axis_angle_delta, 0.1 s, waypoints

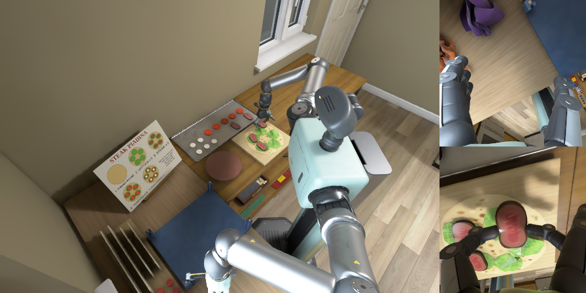R 136 -611 65, -4 -4 -100, -83 -56 6, 38, tips 0 -29 129, 23 96 135, 0 26 130, -23 95 136. L 450 367 296, 0 0 -100, 0 -100 0, 126, tips 0 76 145, 23 -74 147, 0 -74 147, -23 -74 147. Base. Camera 457 542 1216, -2 -64 -77, -100 3 1

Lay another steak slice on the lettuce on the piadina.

right position: -5.6 4.6 -0.9; rotation: 0.10 0.12 -0.99 2.3; gripper: 2.3; thumb: 0.0 0.3 -0.1; index: 0.0 0.0 0.0; middle: 0.0 -0.5 -0.1; ring: 0.0 0.1 -0.1
left position: 0.0 0.0 -0.1
base: 0.0 0.0 0.0
